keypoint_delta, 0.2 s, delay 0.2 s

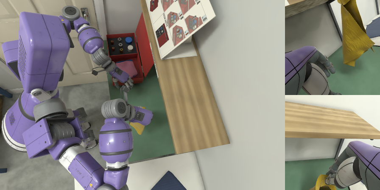R 91 771 208, 13 94 32, 93 -1 -36, 0, tips 17 40 125, 21 52 126, 3 49 126, -13 47 121. L -15 926 394, 15 95 -27, -92 23 32, 46, tips 15 -16 125, 21 -77 125, 4 -77 125, -13 -78 122. Base. Camera 1113, 10 93 36, 99 -11 0

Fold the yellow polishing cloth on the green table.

R497500496509501496513501485t504542476i498474487m502486491r500500500 L501499494488498488501501499t500500500i500500500m500500500r500500500 B500500500
